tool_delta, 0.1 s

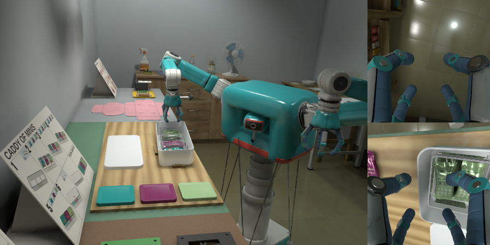R -34 415 1417, 2 97 26, -60 22 -77, 64, tips 0 -39 123, 39 0 123, 0 38 123, -39 0 123. L 441 334 864, 0 100 0, 36 -1 93, 57, tips 0 35 123, 35 0 123, 0 -35 123, -35 0 123. Base. Camera 1323, 2 30 95, 100 -5 0

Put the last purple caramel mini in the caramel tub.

R462454512488505502517t500492500i509500500m500509500r491500500 L500500500500500500499t500499500i500500500m500500501r500500500 B500500500
